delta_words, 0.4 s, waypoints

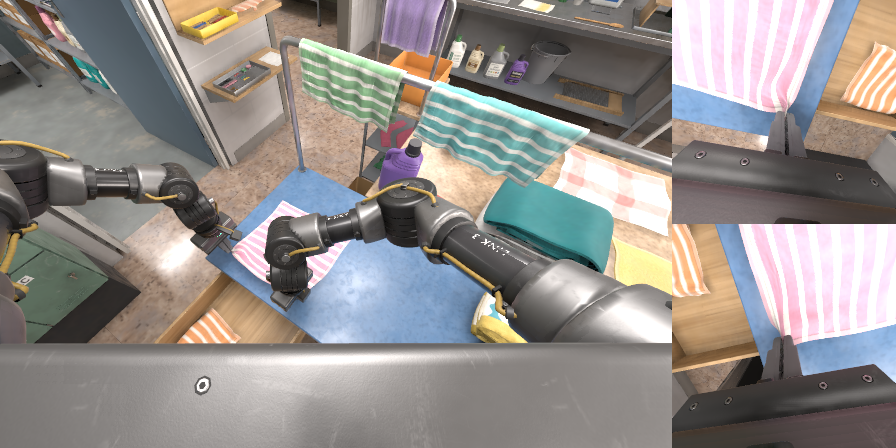R -116 706 208, -9 99 7, 55 -1 84, 2. L -337 706 353, 0 100 1, -55 1 -84, 2. Base. Head 0 58. Camera 1625, 0 85 53, 100 0 0

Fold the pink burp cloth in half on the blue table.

R right 10 up 39 near 2 tipleft 1 open 2 L right 9 up 40 near 2 tipnear 1 open 3 E500500
